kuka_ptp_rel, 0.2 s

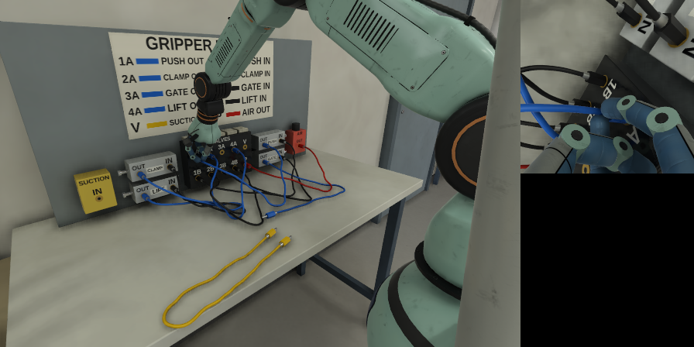R joints -4 41 80 -4 25 7, 682 38 134, 44 0 -90, 90 0 44, 15, tips 0 28 101, 9 -3 144, -8 -3 145. Torso joints 281. Base. Camera -83 405 413, 72 -58 -37, -63 -78 -1

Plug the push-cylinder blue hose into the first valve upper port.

PTP_REL {A1 -0.07, A2 -0.22, A3 -0.02, A4 -0.06, A5 0.24, A6 0.10}
GRIP(15.1)
